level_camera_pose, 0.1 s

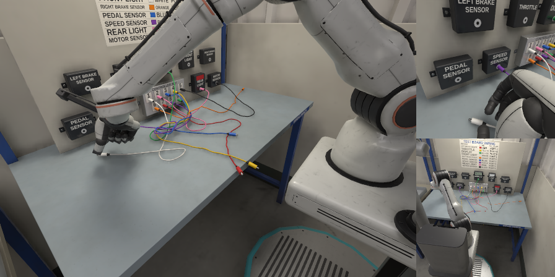R -360 368 570, -50 86 0, 0 0 100, 11, tips 24 43 154, 25 89 157, 9 62 105, -14 57 94, -31 56 85. Base. Camera 422, -1 52 86, 100 2 0
R410592393450586500500500600011t500500500i500500500m500500500r500500500l500500500 B500500500

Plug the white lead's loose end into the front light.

R408599393449586499497500600010t500500501
